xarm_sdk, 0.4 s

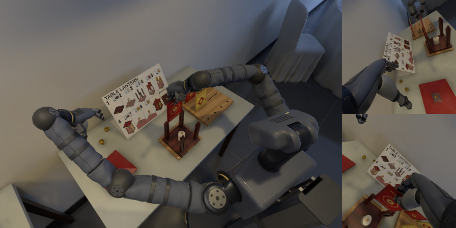R 506 116 1123, 6 4 -100, 93 37 7, 0, tips 15 38 124, 20 54 125, 4 51 125, -12 51 121, -27 50 109. L 540 490 1146, 0 0 -100, -57 82 0, 96, tips 15 12 123, 21 -106 124, 4 -106 125, -13 -107 122, -28 -104 102. Base. Camera 8 435 1795, 52 -32 -79, -53 -85 0
right.set_servo_cartesian([505.5, 116.1, 1123.4, 176.2, -1.0, 111.7])
right.set_gripper_position(0)
right.move_thumb(15.3, 37.9, 123.9)
right.move_index(20.4, 53.8, 125.1)
right.move_middle(3.9, 51.4, 125.2)
right.move_ring(-12.0, 50.6, 120.9)
right.move_little(-27.2, 49.8, 109.5)
left.set_servo_cartesian([540.1, 490.3, 1145.8, -179.8, 0.0, -144.9])
left.set_gripper_position(850)
left.move_thumb(15.1, 12.0, 123.1)
left.move_index(21.1, -105.7, 124.2)
left.move_middle(4.0, -106.2, 125.3)
left.move_ring(-12.5, -106.9, 121.5)
left.move_little(-28.1, -104.4, 102.2)
base.move(0.0, 0.0, 0.0)

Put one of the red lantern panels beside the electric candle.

right.set_servo_cartesian([505.6, 116.7, 1103.5, 176.2, -1.0, 111.7])
right.move_thumb(13.3, 45.9, 121.9)
right.move_index(20.1, 49.0, 122.9)
right.move_middle(4.9, 46.4, 122.2)
right.move_ring(-12.7, 50.8, 121.1)
right.move_little(-27.2, 49.7, 109.4)
base.move(-0.1, 0.0, 0.0)
